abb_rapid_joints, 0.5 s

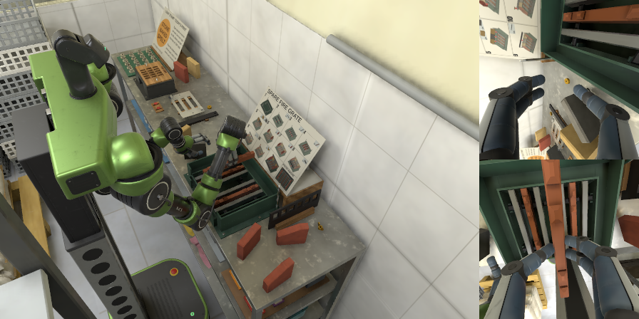R joints -29 23 113 32 -111 138, 479 56 215, 3 -6 -100, -2 -100 6, 12, tips 0 -14 145, 12 15 146, -12 15 146. L joints -2 -19 143 -5 -109 7, 439 239 160, 81 13 -57, -57 -4 -82, 44, tips 0 31 145, 12 -30 147, -12 -30 147. Torso joints 678. Base. Camera 26 -853 1247, 34 62 -71, 88 -48 1
T_ROB_R: MoveAbsJ [-29.3,23.0,113.1,32.4,-110.9,138.4], vmax, fine, tool0;
T_ROB_R: g_MoveTo 12.3;
T_ROB_R: Set_thumb [0.0,-14.3,144.7];
T_ROB_R: Set_index [11.5,15.0,146.2];
T_ROB_R: Set_middle [-11.5,15.0,146.2];
T_ROB_L: MoveAbsJ [-2.5,-19.4,143.2,-5.3,-109.1,6.9], vmax, fine, tool0;
T_ROB_L: g_MoveTo 43.6;
T_ROB_L: Set_thumb [0.0,30.7,145.2];
T_ROB_L: Set_index [11.5,-29.5,146.8];
T_ROB_L: Set_middle [-11.5,-30.5,147.0];
Set_torso [677.7];
Set_base [0.0,0.0,0.0];

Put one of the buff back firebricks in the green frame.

T_ROB_R: MoveAbsJ [-31.0,15.8,103.5,29.7,-98.5,130.3], vmax, fine, tool0;
T_ROB_R: g_MoveTo 0.0;
T_ROB_R: Set_thumb [0.0,4.2,136.3];
T_ROB_R: Set_index [11.5,-1.2,139.4];
T_ROB_R: Set_middle [-11.5,-1.4,139.3];
T_ROB_L: MoveAbsJ [-9.5,-18.5,140.3,-37.6,-110.3,-23.1], vmax, fine, tool0;
T_ROB_L: Set_thumb [0.0,31.6,145.0];
T_ROB_L: Set_index [11.5,-29.8,146.9];
T_ROB_L: Set_middle [-11.5,-30.4,147.0];
